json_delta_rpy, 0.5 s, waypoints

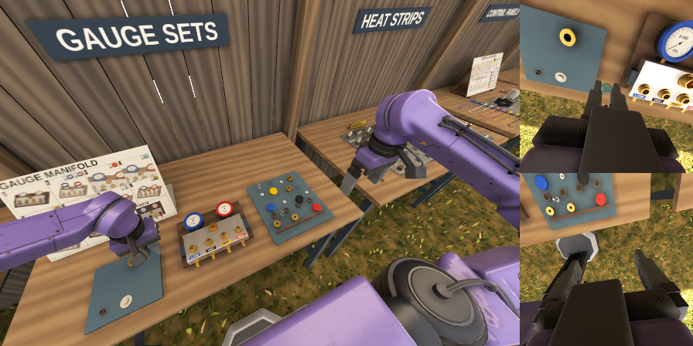R 303 -416 274, 0 0 -100, 0 -100 0, 94. L 426 184 113, 0 1 -100, 10 -100 -1, 19. Base. Camera 124 -32 644, 64 -28 -72, -40 -92 0

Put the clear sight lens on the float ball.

{"right": {"position": {"x": 0.1, "y": -0.3, "z": -0.2}, "rotation": {"roll": 0.1, "pitch": 0.0, "yaw": 0.0}}, "left": {"position": {"x": 29.3, "y": -134.0, "z": -6.2}, "rotation": {"roll": -0.6, "pitch": -0.2, "yaw": 0.0}, "grip": 0.16}}
